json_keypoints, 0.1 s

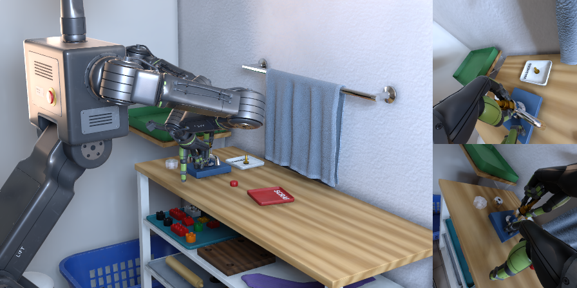R 389 7 34, 6 4 -100, 86 50 7, 92, tips 15 -7 124, 24 101 125, 6 101 125, -10 40 66, -21 39 60. L 487 58 102, 0 0 -100, -66 -75 0, 17, tips 14 -29 124, 24 -59 125, 6 -63 125, -10 -43 56, -22 -42 51. Base. Camera -692 -1605 681, 57 78 -28, 81 -59 0
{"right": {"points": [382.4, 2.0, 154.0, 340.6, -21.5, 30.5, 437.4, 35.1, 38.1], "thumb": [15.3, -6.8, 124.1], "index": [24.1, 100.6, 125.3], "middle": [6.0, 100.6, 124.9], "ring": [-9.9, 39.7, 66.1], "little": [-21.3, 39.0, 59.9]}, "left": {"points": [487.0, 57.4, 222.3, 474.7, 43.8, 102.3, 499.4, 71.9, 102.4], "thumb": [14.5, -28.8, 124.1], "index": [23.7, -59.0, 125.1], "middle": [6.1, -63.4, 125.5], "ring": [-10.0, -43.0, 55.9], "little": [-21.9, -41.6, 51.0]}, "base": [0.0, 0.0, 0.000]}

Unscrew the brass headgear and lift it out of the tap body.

{"right": {"points": [383.3, 1.4, 148.6, 339.1, -23.0, 26.4, 435.2, 32.7, 31.1], "thumb": [15.3, -6.9, 124.1], "middle": [5.7, 97.7, 126.1], "ring": [-10.2, 39.8, 66.4], "little": [-20.6, 39.2, 59.9]}, "left": {"points": [487.6, 57.7, 223.2, 484.4, 47.3, 103.2, 490.2, 69.0, 103.2], "thumb": [15.5, -48.5, 117.8], "index": [21.7, -49.2, 121.4], "middle": [5.3, -52.1, 120.5], "ring": [-10.1, -43.2, 55.8], "little": [-21.2, -40.8, 51.7]}}
